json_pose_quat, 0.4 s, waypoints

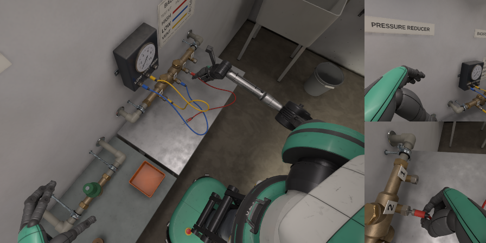R 522 -479 126, 62 38 -69, -1 -87 -49, 0, tips 11 43 122, 17 57 124, 6 43 67, -10 41 61, -22 40 54. L 458 223 488, 21 -73 -65, -91 9 -40, 96, tips 15 12 123, 21 -106 124, 4 -106 125, -13 -107 122, -28 -104 102. Base. Camera 273 119 990, 17 -37 -91, -83 -55 7
{"right": {"position": [0.522, -0.479, 0.126], "rotation": [0.240, -0.914, 0.087, -0.315], "gripper": 0.000, "thumb": [0.011, 0.043, 0.122], "index": [0.017, 0.057, 0.124], "middle": [0.006, 0.043, 0.067], "ring": [-0.010, 0.041, 0.061], "little": [-0.022, 0.040, 0.054]}, "left": {"position": [0.458, 0.223, 0.488], "rotation": [0.149, 0.548, -0.724, 0.391], "gripper": 0.096, "thumb": [0.015, 0.012, 0.123], "index": [0.021, -0.106, 0.124], "middle": [0.004, -0.106, 0.125], "ring": [-0.013, -0.107, 0.122], "little": [-0.028, -0.104, 0.102]}, "base": [0.000, 0.000, 0.000]}

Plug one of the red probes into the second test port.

{"right": {"position": [0.523, -0.479, 0.127], "rotation": [0.238, -0.913, 0.085, -0.321], "gripper": 0.009, "thumb": [0.015, 0.030, 0.125], "index": [0.015, 0.064, 0.126], "middle": [0.006, 0.043, 0.072], "ring": [-0.010, 0.041, 0.065], "little": [-0.022, 0.039, 0.059]}, "left": {"position": [0.458, 0.223, 0.489], "rotation": [0.150, 0.548, -0.724, 0.391]}}
